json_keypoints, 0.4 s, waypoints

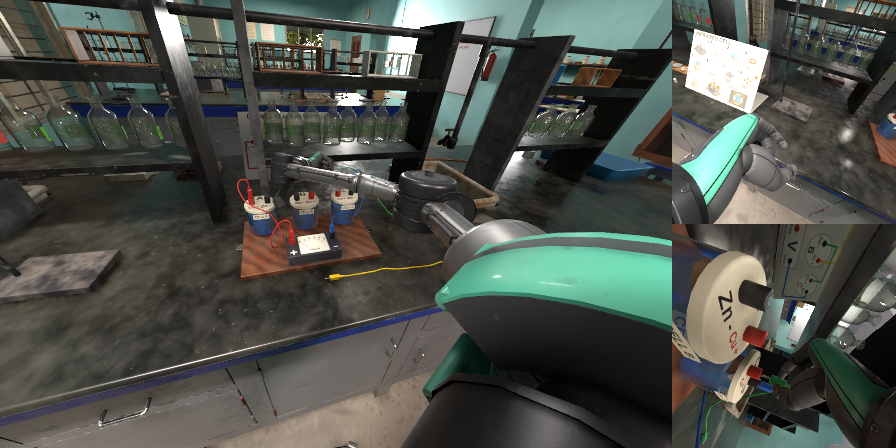R 585 -503 170, -40 -83 -39, 90 -43 0, 2, tips 16 33 124, 16 56 125, 7 45 64, -10 43 56, -22 41 51. L 432 297 222, 17 -69 -70, -97 -25 0, 16, tips 15 -25 124, 15 -69 126, 6 -44 74, -10 -40 66, -22 -39 60. Base. Head -41 33. Camera 102 -58 479, 59 -55 -59, -65 -76 5
{"right": {"points": [633.0, -403.7, 217.3, 574.9, -498.2, 170.3, 595.1, -508.0, 170.3], "thumb": [15.9, 32.9, 124.2], "index": [16.3, 55.5, 125.3], "middle": [6.9, 45.2, 63.7], "ring": [-9.9, 42.6, 56.4], "little": [-22.2, 41.4, 51.5]}, "left": {"points": [411.2, 379.4, 306.5, 414.8, 292.2, 222.2, 449.5, 301.1, 222.1], "thumb": [15.5, -25.5, 124.1], "index": [15.3, -68.8, 125.6], "middle": [6.2, -43.8, 73.8], "ring": [-9.8, -40.4, 66.1], "little": [-21.6, -39.2, 59.8]}, "base": [0.0, 0.0, 0.000], "head": [-0.715, 0.577]}

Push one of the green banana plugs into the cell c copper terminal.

{"right": {"points": [633.7, -402.6, 210.2, 576.0, -497.6, 164.0, 594.4, -506.5, 163.7], "thumb": [16.9, 40.0, 122.1], "index": [17.5, 48.0, 122.6], "middle": [6.9, 45.2, 64.0], "ring": [-9.9, 42.6, 57.2], "little": [-21.7, 41.4, 51.5]}, "left": {"points": [411.2, 379.5, 306.5, 414.9, 292.3, 222.2, 449.5, 301.2, 222.1], "thumb": [15.6, -25.0, 124.0], "index": [15.9, -68.1, 125.6], "middle": [6.2, -43.9, 74.0], "ring": [-9.8, -40.6, 65.7], "little": [-21.5, -38.9, 59.1]}, "base": [0.0, -0.1, 0.000], "head": [-0.714, 0.577]}
